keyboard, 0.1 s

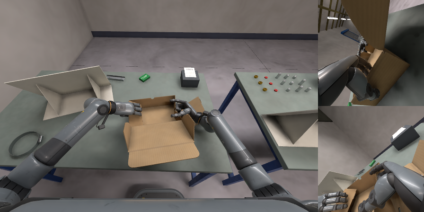R 79 582 439, -100 10 1, 2 5 100, 59, tips 18 -5 123, 28 97 125, 6 44 75, -13 40 66. L -148 596 409, 13 90 41, -98 18 -7, 54, tips 17 -13 124, 27 -88 125, 6 -80 124, -15 -79 121. Base. Head 0 52. Camera 659, 0 79 62, 100 0 0

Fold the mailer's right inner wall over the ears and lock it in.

R> z2 middle 0 1 0 L> a1 f2 w2 i3 j1 x4 thumb 0 -2 0 middle 0 -5 0 ring 0 2 0
